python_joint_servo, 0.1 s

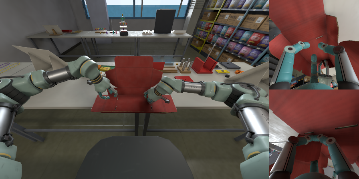R joints 83 38 -93 112 -141 76 117, 544 -99 15, 41 26 -87, -53 85 0, 0, tips 0 -9 143, 3 1 143, -9 5 145. L joints 87 44 -83 109 -122 93 48, 515 155 85, 19 -25 -95, 97 22 14, 34, tips 0 21 147, 20 -12 147, -27 -16 147. Torso joints 245. Base. Head 0 42. Camera 106 -1 507, 74 0 -68, 0 -100 0
right.servo_j([1.444, 0.666, -1.627, 1.961, -2.462, 1.326, 2.039])
right.gripper.move(0.000)
right.move_thumb(0.000, -0.009, 0.143)
right.move_index(0.003, 0.001, 0.143)
right.move_middle(-0.009, 0.005, 0.145)
left.servo_j([1.526, 0.774, -1.440, 1.908, -2.129, 1.628, 0.846])
left.gripper.move(0.034)
left.move_thumb(0.000, 0.021, 0.147)
left.move_index(0.020, -0.012, 0.147)
left.move_middle(-0.027, -0.016, 0.147)
torso.move(0.245)
base.move(0.000, 0.000, 0.000)
head.move(0.000, 0.742)

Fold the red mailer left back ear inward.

right.servo_j([1.418, 0.659, -1.631, 1.940, -2.450, 1.304, 2.030])
right.gripper.move(0.034)
right.move_thumb(0.000, 0.016, 0.126)
right.move_index(-0.027, -0.016, 0.113)
right.move_middle(0.023, -0.014, 0.114)
left.servo_j([1.507, 0.864, -1.412, 1.892, -2.018, 1.527, 0.515])
left.gripper.move(0.024)
left.move_thumb(0.000, 0.015, 0.147)
left.move_index(0.015, -0.009, 0.147)
left.move_middle(-0.023, -0.013, 0.147)
